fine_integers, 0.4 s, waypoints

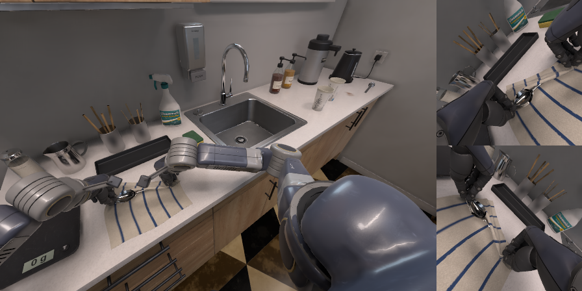R 496 -97 25, 0 0 -100, 97 22 0, 0, tips 15 42 124, 21 51 126, 3 47 125, -12 47 122, -27 49 109. L 521 81 38, -1 0 -100, -96 26 1, 0, tips 13 -41 124, 22 -49 125, 4 -51 125, -12 -51 122, -27 -53 109. Base. Camera 104 -47 512, 62 -42 -66, -56 -83 0
49551,-9667,2479,-19556,-24552,46,0,1462,4209,12393,2134,5099,12587,330,4674,12468,-1229,4737,12175,-2713,4868,10929,52145,8123,3833,19005,-24929,-41,0,1272,-4099,12434,2187,-4897,12525,404,-5057,12543,-1250,-5095,12200,-2724,-5286,10940,0,0,0

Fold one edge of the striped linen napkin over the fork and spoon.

49550,-9670,2477,-19670,-24516,-54,0,1720,5900,11705,1995,3941,12127,439,4311,12275,-1229,4808,12174,-2754,4943,10927,52775,7834,5269,18617,-25210,-51,0,1447,-4127,12396,2257,-5518,12672,405,-5302,12489,-1249,-5349,12199,-2772,-5540,10940,-68,42,4
